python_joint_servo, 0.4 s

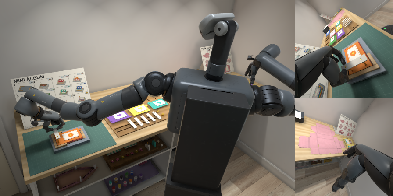R joints 27 79 -12 130 65 -82 50, 538 -282 338, 0 0 -100, 100 0 0, 96, tips 17 -13 122, 29 106 123, 6 107 125, -18 107 121. L joints -38 54 58 54 97 -96 -107, 54 742 75, 5 5 -100, -82 57 -2, 6, tips 17 -30 108, 25 -60 109, 6 -45 64, -14 -43 56. Torso joints 719. Base. Camera -700 115 847, 84 15 -52, 21 -97 7
right.servo_j([0.471, 1.387, -0.209, 2.265, 1.127, -1.425, 0.867])
right.gripper.move(0.096)
right.move_thumb(0.017, -0.013, 0.122)
right.move_index(0.029, 0.106, 0.123)
right.move_middle(0.006, 0.107, 0.125)
right.move_ring(-0.018, 0.107, 0.121)
left.servo_j([-0.662, 0.942, 1.016, 0.943, 1.693, -1.678, -1.866])
left.gripper.move(0.006)
left.move_thumb(0.017, -0.030, 0.108)
left.move_index(0.025, -0.060, 0.109)
left.move_middle(0.006, -0.045, 0.064)
left.move_ring(-0.014, -0.043, 0.056)
torso.move(0.719)
base.move(0.000, 0.000, 0.000)

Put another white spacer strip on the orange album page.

left.servo_j([-0.654, 0.944, 1.010, 0.930, 1.689, -1.675, -1.874])
left.gripper.move(0.000)
left.move_thumb(0.019, -0.036, 0.105)
left.move_index(0.025, -0.054, 0.106)
left.move_ring(-0.013, -0.042, 0.057)
